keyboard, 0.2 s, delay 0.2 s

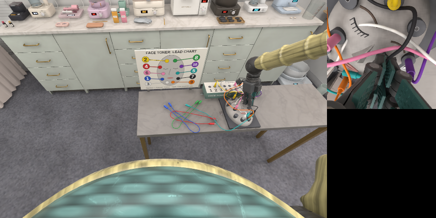R 506 717 585, 17 94 -28, 83 1 55, 2. Base. Camera 807, 0 80 60, 100 0 0

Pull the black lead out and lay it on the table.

> f6 x2
